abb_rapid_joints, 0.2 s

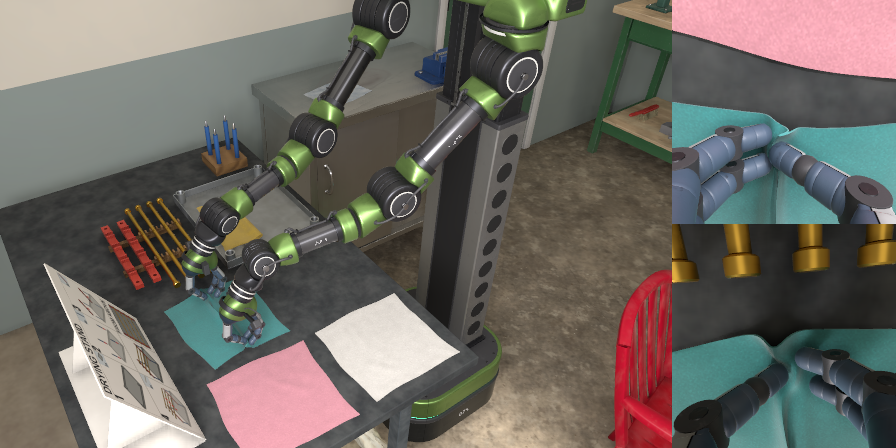R joints -12 40 41 -12 -42 -162, 741 -93 817, 0 0 -100, -100 0 0, 10, tips 0 -6 146, 12 17 147, -12 25 147. L joints -11 38 43 -11 -43 -162, 736 105 816, -1 0 -100, 100 2 -1, 0, tips 0 -1 140, 12 -17 145, -12 -15 144. Torso joints 654. Base. Camera 1113 1041 1918, -46 -65 -61, -82 57 0
T_ROB_R: MoveAbsJ [-12.2,40.1,40.8,-11.7,-42.1,-161.6], vmax, fine, tool0;
T_ROB_R: g_MoveTo 9.5;
T_ROB_R: Set_thumb [0.0,-5.6,145.8];
T_ROB_R: Set_index [11.5,16.5,146.8];
T_ROB_R: Set_middle [-11.5,25.5,146.8];
T_ROB_L: MoveAbsJ [-11.3,38.5,43.5,-11.5,-43.4,-161.8], vmax, fine, tool0;
T_ROB_L: g_MoveTo 0.0;
T_ROB_L: Set_thumb [0.0,-1.4,140.4];
T_ROB_L: Set_index [11.5,-17.1,144.9];
T_ROB_L: Set_middle [-11.5,-15.5,144.1];
Set_torso [653.8];
Set_base [0.0,0.0,0.0];

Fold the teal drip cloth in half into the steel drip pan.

T_ROB_R: MoveAbsJ [-12.2,40.1,40.2,-11.9,-41.4,-161.4], vmax, fine, tool0;
T_ROB_R: g_MoveTo 1.4;
T_ROB_R: Set_thumb [0.0,-0.6,143.8];
T_ROB_R: Set_index [11.5,11.5,145.8];
T_ROB_R: Set_middle [-11.5,20.5,145.8];
T_ROB_L: MoveAbsJ [-11.2,38.6,42.9,-11.5,-42.8,-161.8], vmax, fine, tool0;
T_ROB_L: Set_thumb [0.0,-15.4,132.4];
T_ROB_L: Set_index [11.5,-1.6,139.1];
T_ROB_L: Set_middle [-11.5,-2.3,139.6];
Set_base [-0.1,0.0,0.0];
